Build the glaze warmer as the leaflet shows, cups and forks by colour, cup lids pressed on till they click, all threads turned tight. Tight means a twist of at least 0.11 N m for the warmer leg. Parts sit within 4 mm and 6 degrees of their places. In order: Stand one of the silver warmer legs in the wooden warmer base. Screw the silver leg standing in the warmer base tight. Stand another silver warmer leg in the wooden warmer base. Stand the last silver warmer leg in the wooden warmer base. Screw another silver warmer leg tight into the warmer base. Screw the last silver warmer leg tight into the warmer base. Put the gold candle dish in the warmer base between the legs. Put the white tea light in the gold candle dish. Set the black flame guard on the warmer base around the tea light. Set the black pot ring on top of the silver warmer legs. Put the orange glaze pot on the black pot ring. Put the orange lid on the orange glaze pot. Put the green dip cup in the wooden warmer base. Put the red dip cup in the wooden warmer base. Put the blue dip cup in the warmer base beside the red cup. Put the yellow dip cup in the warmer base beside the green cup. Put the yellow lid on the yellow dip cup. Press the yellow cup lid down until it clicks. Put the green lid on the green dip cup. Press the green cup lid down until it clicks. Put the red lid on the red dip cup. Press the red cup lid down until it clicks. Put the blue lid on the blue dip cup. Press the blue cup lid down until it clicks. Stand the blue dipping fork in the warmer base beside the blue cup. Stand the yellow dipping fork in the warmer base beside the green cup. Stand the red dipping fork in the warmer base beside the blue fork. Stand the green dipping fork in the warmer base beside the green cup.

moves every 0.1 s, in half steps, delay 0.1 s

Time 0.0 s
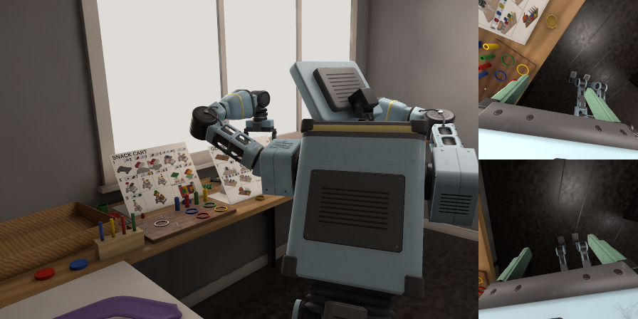C513 R621589618501600500592499460110e675548565 L519576626500600501592501461110e466538572

hold
R500494500 L500494500
R500480500e499500504 L500482500e498484499
R498462499e498494506 L500466497e498466496
R500452500501500498500e496480502 L500452497501500498500e499454494
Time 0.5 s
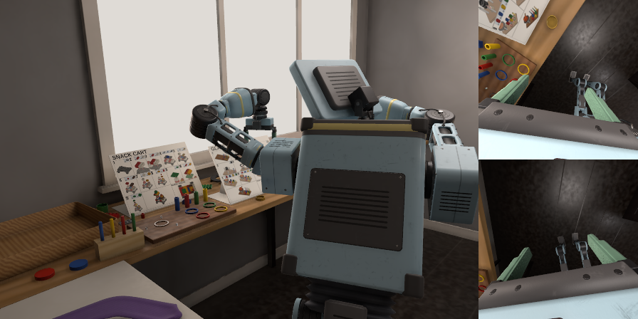C513 R621586618501600500592499460110e675548565 L519573626500600501592501461110e466537572

R501446498501500498500e493470500 L500444500e502448494
R500446500e492466497 L500444500e503446495
R500454500e493466495 L500454500e502450497
R500458500e493466495 L500458500e502452497
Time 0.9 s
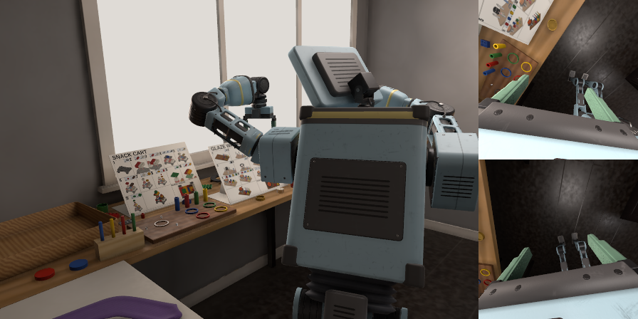C513 R621574618502600501592499460110e674541565 L519561625500600501592500461110e467525571

R500462500e493468495 L500462500e502452497
R500472500e495472497 L502470501e501456498
R500488503499500502500e497486498 L500486503499500502500e500468503
R500502503 L500500503
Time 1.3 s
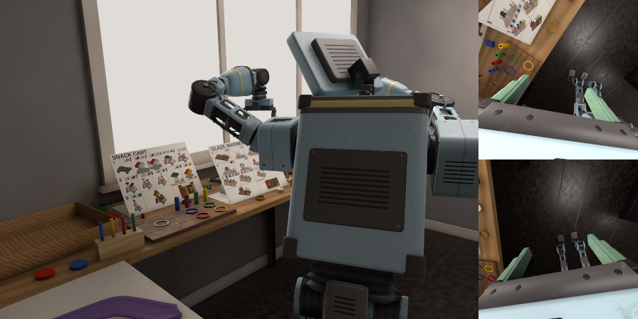C513 R621566618501600501592499461110e672534564 L519554625500600501592500461110e467515570

hold
hold
hold
hold
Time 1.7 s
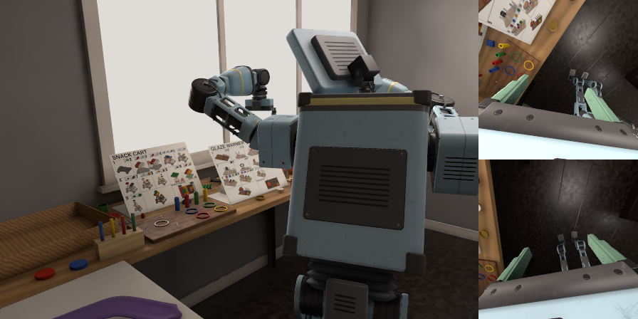C513 R621567618501600500592499460110e672534564 L519554626499600500592501461110e467513571

L499500502
L493506503500496500500
R500500500 L483516503500490500500
L473528503498486499500
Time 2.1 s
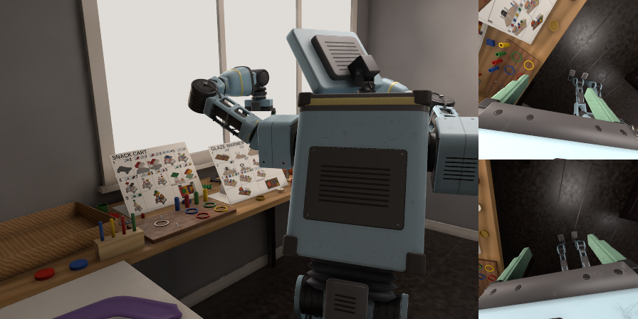C513 R621567618501600501592500460110e672534564 L518555626500600500593501463110e467514571

L468542504498480499500
L464556506498476499500e470558501
L467568506497474498500e469572505
L472580505496474499500e473582510
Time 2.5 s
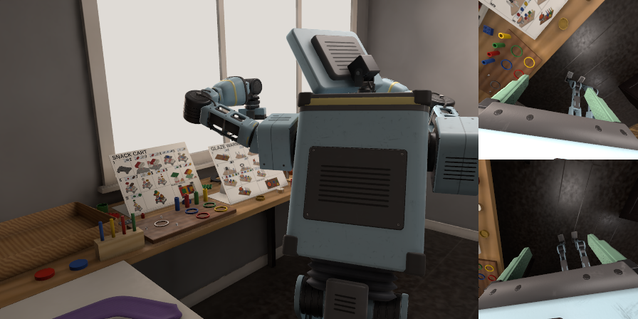C513 R621567618501600501592500460110e672534564 L511566627501600499598499478110e462523570

L483588503496474499500e481590516
L499592504496476499500e487590518
L517594504494478501500e499594529
Re500498500 L532590503496482502500e508594533
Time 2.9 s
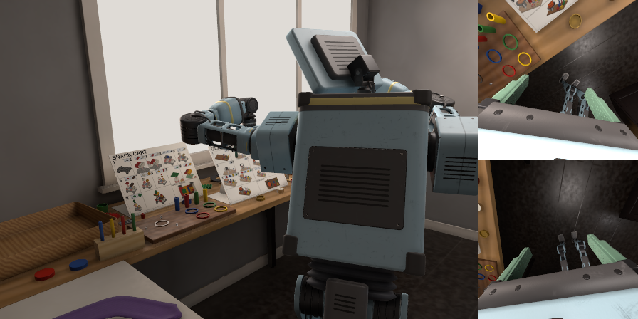C513 R621567618501600501592500460110e672534564 L509586628502600496600498497110e457543573

L545586503499486502500e518590537
L556572504502488501500e526580539
Re499502502 L573568505503492502500e535580544
L573560501503496502500e539568542
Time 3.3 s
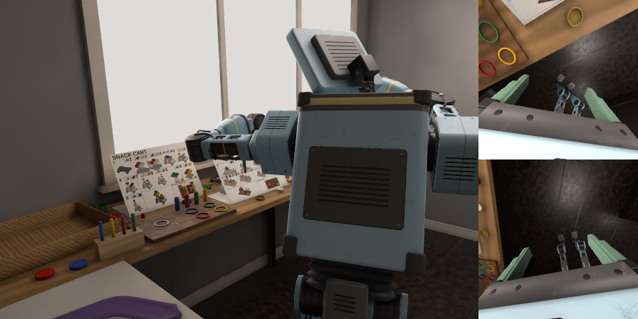C513 R621567618501600501592500460110e672533564 L520603628502600495600499508110e460561581

L563540501506498502500e536548536
L554528500506498502500e532536530
L546520498e527526524
L533512499503500500500
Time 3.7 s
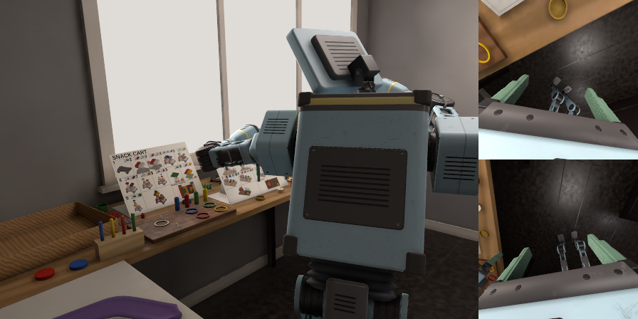C513 R621567618501600501592499460110e672535564 L533612629500600499600500510110e468574589

L517508500
hold
L500500500
hold
hold
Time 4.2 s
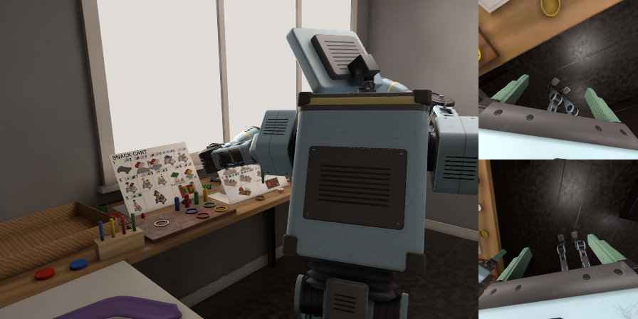C513 R621567618501600501592499461110e672534564 L536613629500600500600500510110e471576591

R517506490e521494491 L511484508500508500500e511496515
R538512478500502500500e547486479 L526466519502516501500e527492531
R564520465500504500500e573480464 L542448527502524501500e541482546
R581526455500504500500e587490454 L550438533500528500500e549470552
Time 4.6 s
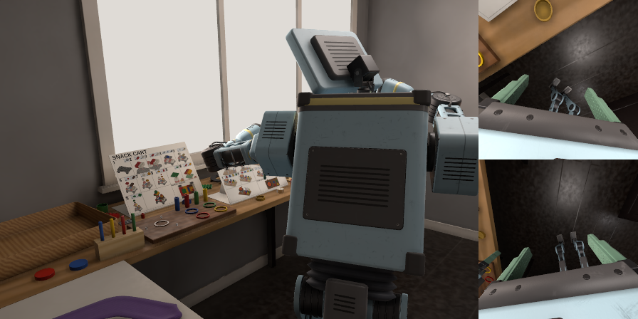C513 R626569615501600501591499460110e677533562 L540608631500600500600500502110e474576595

R589532448499506502500e593512449 L542448527500526500500e543470543
R589530448499506502500e588520445 L529462521500518500500e529474528
R590532446498504499500e585524440 L515482510500510500500
R590532446498504499500e579522434 L503494502
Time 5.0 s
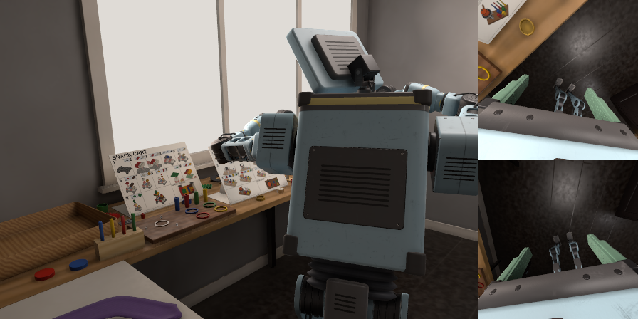C513 R646576604500600500590500456110e697534551 L548598637500600500599500485110e483569604

R592532448500506500500
R590530449500506500500
R592532448
R592532448498504499500
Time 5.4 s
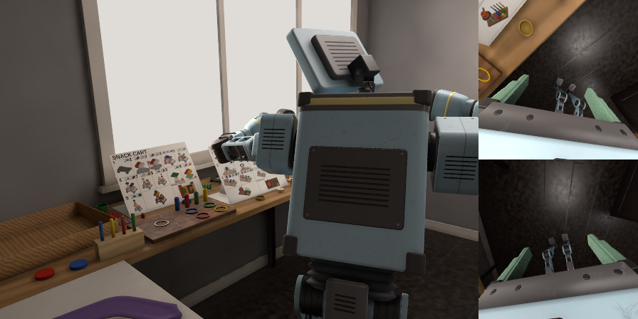C513 R666583592500600501588500453110e714540535 L548598637500600500599500484110e483569604

R592532448498506499500
R592532448500506500500e541520416
R592532448500504500500e534518414
R592530448498504499500e528516412
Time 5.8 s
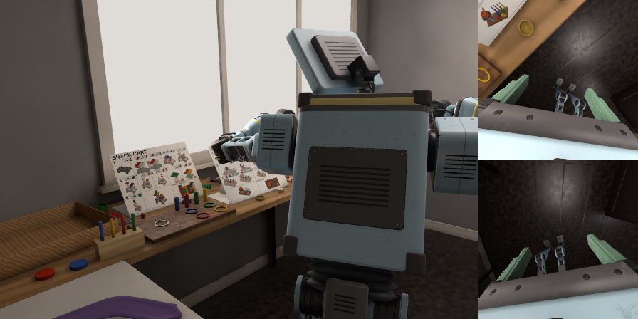C513 R686590581500600500586500449110e725545517 L548598637500600500599500484110e483569604

R589530448498506499500
R583528453
R564524462500504500500
R542512476
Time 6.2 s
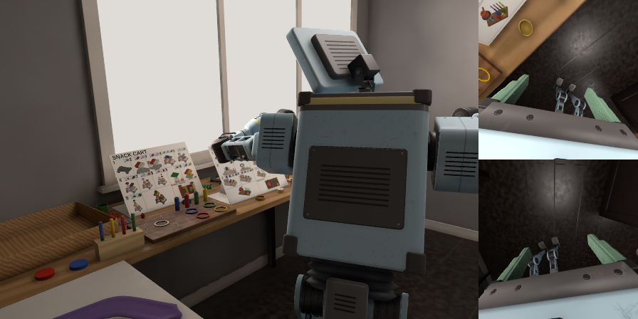C513 R705597570500600500585500447110e730549499 L548598637500600500599500484110e483569604

R521508488
hold
hold
hold
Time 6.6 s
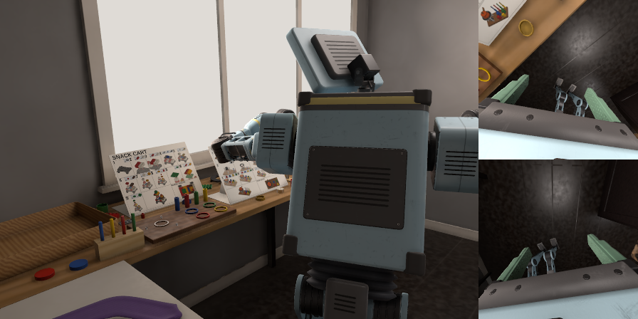C513 R709598567500600500584500446110e730551493 L548598637500600500599500484110e483569604

hold
hold
B505499503
B515498509
B526498515
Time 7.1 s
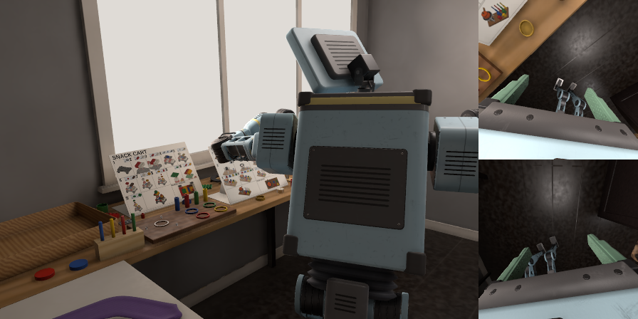C513 R709598569500600501585500447110e731551494 L548598637500600500599500485110e484569605

B535497520
B544496526
B552495530
B558495533
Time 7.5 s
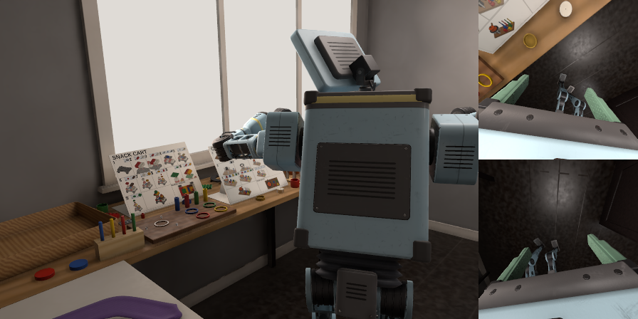C513 R712598593500600500588500453110e737551516 L546598650500600500600500492110e484569611

B562495536
B565495538
L499500501 B566494539
B565494539
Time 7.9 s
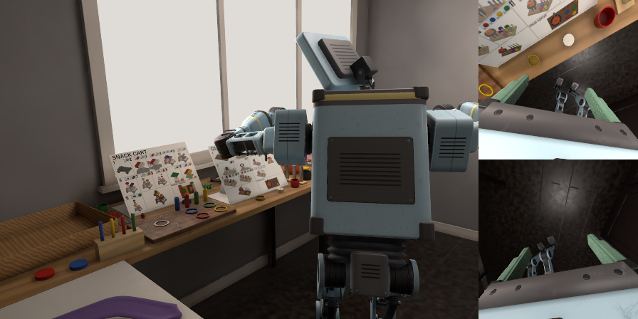C513 R713598632500600500593500463110e747551557 L542598670500600500600500503110e485569624

B563495538
B560496535
B555496532
B548496528
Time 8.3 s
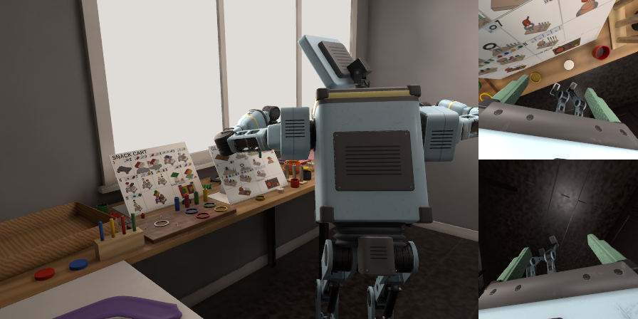C513 R710598670500600500596500473110e752551601 L536598689500600500599500514110e484569637

R500498497500500500500 B539496523
B530496518
B521497512
B511499506
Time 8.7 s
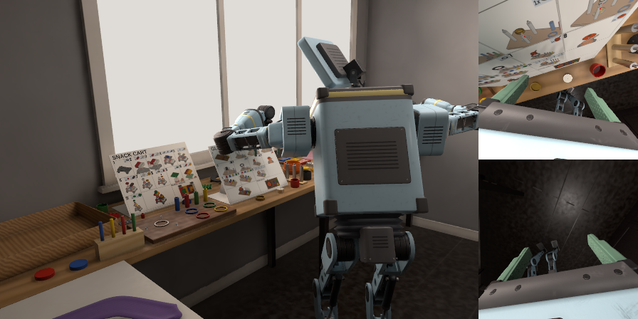C513 R706598693500600500598500480110e752551629 L531598700500600500598500521110e483569645

hold
hold
hold
hold
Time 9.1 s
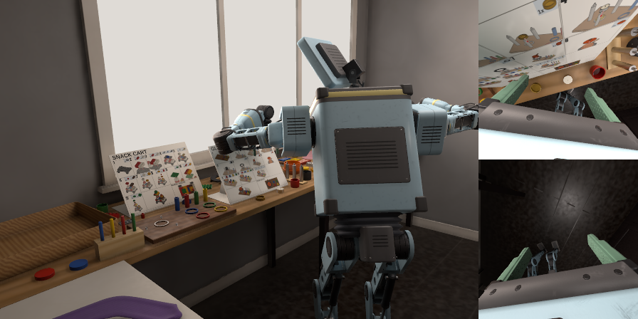C513 R705598694500600500598500480110e752551633 L531598700500600500598500521110e482569647

hold
hold
hold
hold
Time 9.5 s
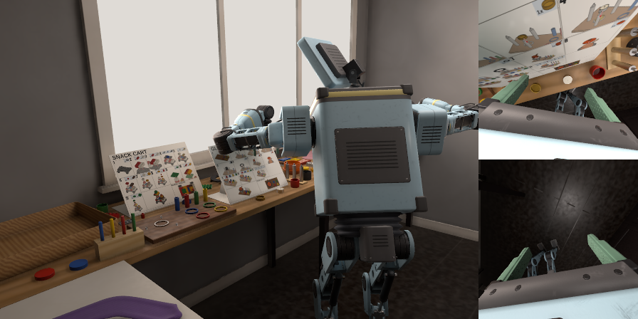C513 R706598694500600500598500480110e752551633 L531598701500600500598500521110e482569647

hold
E497501
E481504
E453511
E420519
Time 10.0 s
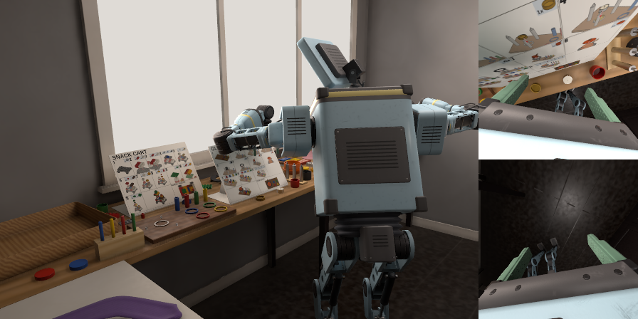C513 R706598694500600500598500480110e752551633 L531598701500600500598500521110e482569647

E390527
E369532
E361533
E368532
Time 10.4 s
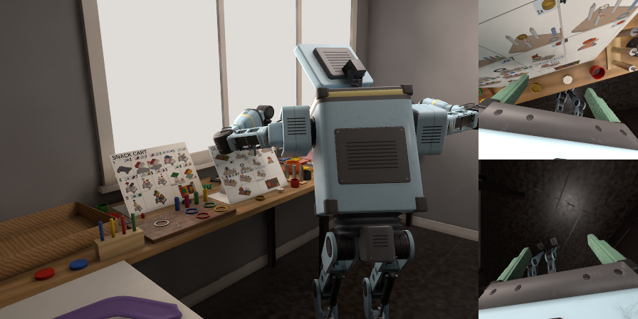C513 R706598694500600500598500480110e752551633 L531598701500600500598500521110e482569647

E387527
E418520
E453511
hold
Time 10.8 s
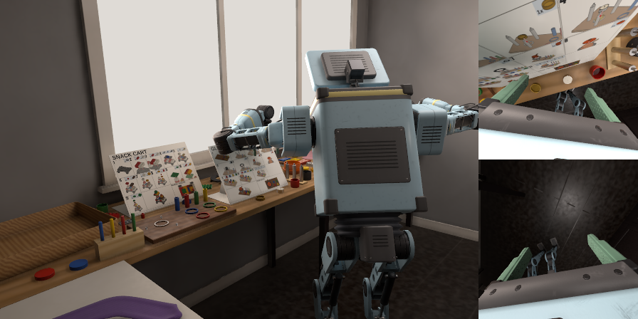C513 R706598694500600500598500480110e752551633 L531598701500600500598500521110e482569647

hold
hold
hold
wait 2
L516500507500502500495e506494512
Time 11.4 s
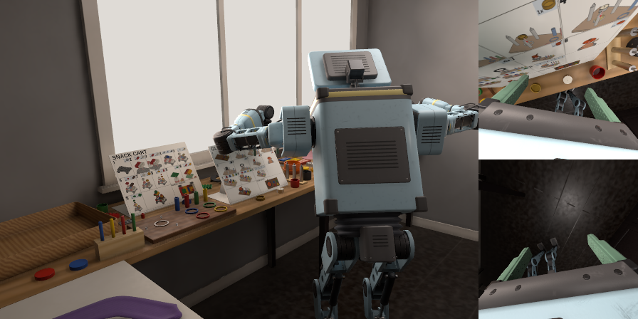C513 R706598694500600500598500480110e752551633 L531598701500600500598500521110e482569647

L535500515500504500483e517488527
L555500526500506500500e528478543
L569502538500508500487e538470555
L576506551500508500500e550470562
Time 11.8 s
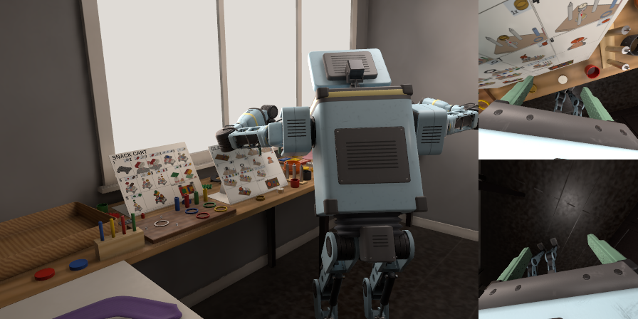C513 R706598694500600500598500480110e752551633 L538598704500600500598500519093e486566652

L574510559500508500485e558480562
L566514568500510500500e564494560
L559520574500512498486
L551522580502510498500
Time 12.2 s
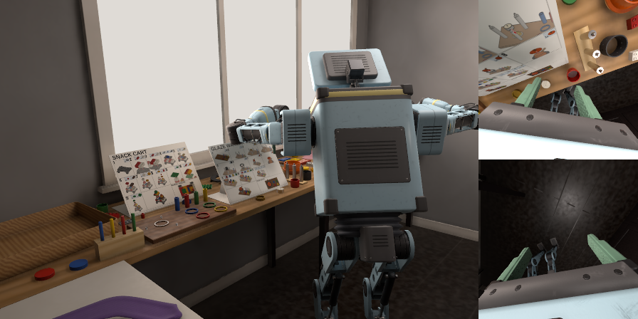C513 R706598694500600500598500480110e752551633 L553600717500600499599501512065e498562666

L541524585502510500489
L529528583502510500500
L519528577502508500495
L510522560502506500500
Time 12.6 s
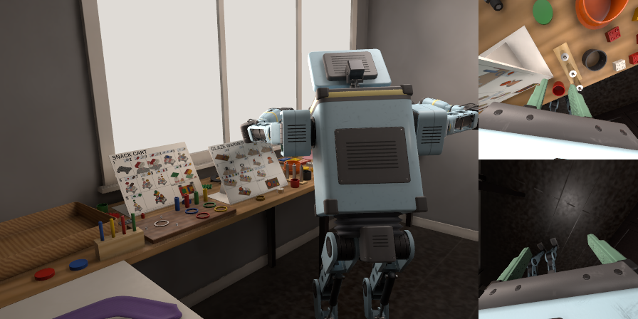C513 R706598694500600500598500480110e752551633 L562606735500600499600500504041e514563676

L505514540
L503508520
L500502506
hold
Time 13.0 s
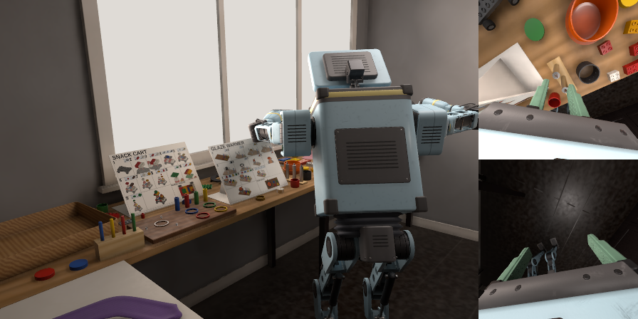C513 R706598694500600500598500480110e752551633 L564609744500600500600500501036e523563680

hold
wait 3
L496520498
L492542498500502498500e492514496
L492560500
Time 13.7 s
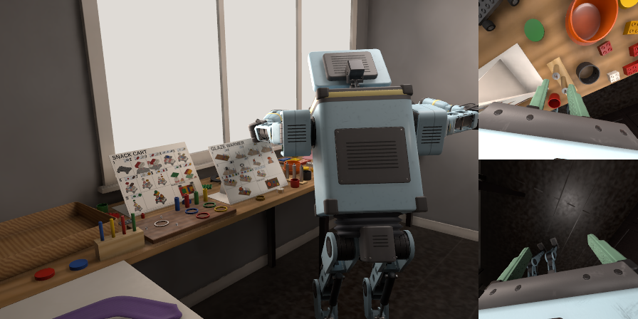C513 R706598694500600500598500480110e752551633 L564611744500600500600500501036e522564680

L496568500
L498572498
L500564500
L502548500
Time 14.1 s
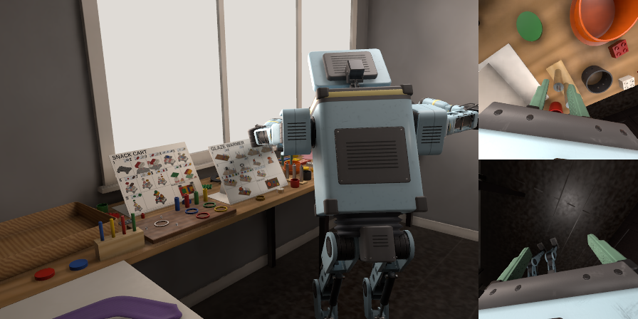C513 R706598694500600500598500480110e752551633 L562625744500600500600500500036e522570678

L502534500
L500516500
L500504500
hold
